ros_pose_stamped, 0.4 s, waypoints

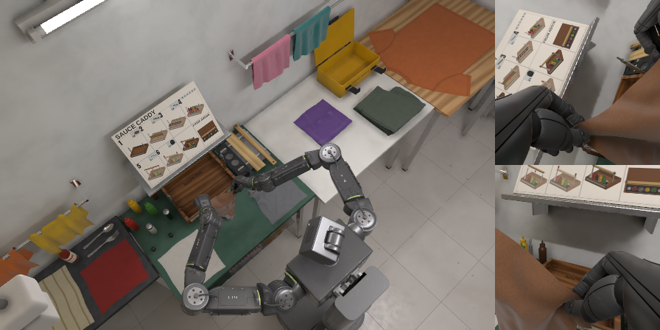R 592 52 265, 13 61 -78, 98 1 18, 0, tips 12 32 105, 15 42 105, 4 40 106, -10 38 102, -24 40 92. L 584 207 367, 39 16 -91, -84 47 -27, 0, tips 14 -38 105, 19 -45 106, 4 -38 105, -10 -38 103, -24 -40 92. Base. Camera -107 329 1821, 43 -23 -87, -63 -77 -10
right_pose: {position: {x: 0.5917, y: 0.0518, z: 0.2652}, orientation: {x: -0.644, y: -0.689, z: -0.287, w: 0.170}}
right_gripper: {position: 0.0000}
right_thumb: {thumb_x: 0.0119, thumb_y: 0.0321, thumb_z: 0.1049}
right_index: {index_x: 0.0147, index_y: 0.0416, index_z: 0.1049}
right_middle: {middle_x: 0.0035, middle_y: 0.0399, middle_z: 0.1057}
right_ring: {ring_x: -0.0102, ring_y: 0.0380, ring_z: 0.1025}
right_little: {little_x: -0.0237, little_y: 0.0402, little_z: 0.0920}
left_pose: {position: {x: 0.5837, y: 0.2069, z: 0.3673}, orientation: {x: -0.513, y: 0.831, z: -0.034, w: 0.213}}
left_gripper: {position: 0.0000}
left_thumb: {thumb_x: 0.0141, thumb_y: -0.0382, thumb_z: 0.1045}
left_index: {index_x: 0.0189, index_y: -0.0449, index_z: 0.1058}
left_middle: {middle_x: 0.0039, middle_y: -0.0376, middle_z: 0.1051}
left_ring: {ring_x: -0.0102, ring_y: -0.0385, ring_z: 0.1026}
left_little: {little_x: -0.0236, little_y: -0.0399, little_z: 0.0920}
base: {forward: 0.0000, left: 0.0000, turn_left: 0.000}

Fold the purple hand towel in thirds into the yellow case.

right_pose: {position: {x: 0.5978, y: 0.0412, z: 0.2788}, orientation: {x: -0.675, y: -0.693, z: -0.246, w: 0.066}}
right_thumb: {thumb_x: 0.0148, thumb_y: 0.0524, thumb_z: 0.0965}
right_index: {index_x: 0.0166, index_y: 0.0290, index_z: 0.0992}
right_middle: {middle_x: 0.0039, middle_y: 0.0333, middle_z: 0.1022}
right_ring: {ring_x: -0.0102, ring_y: 0.0379, ring_z: 0.1025}
right_little: {little_x: -0.0236, little_y: 0.0402, little_z: 0.0920}
left_pose: {position: {x: 0.5903, y: 0.2167, z: 0.3509}, orientation: {x: -0.585, y: 0.788, z: -0.068, w: 0.178}}
left_gripper: {position: 0.0004}
left_thumb: {thumb_x: 0.0151, thumb_y: -0.0562, thumb_z: 0.0964}
left_index: {index_x: 0.0170, index_y: -0.0339, index_z: 0.1015}
left_middle: {middle_x: 0.0041, middle_y: -0.0335, middle_z: 0.1028}
base: {forward: -0.0001, left: -0.0001, turn_left: 0.000}
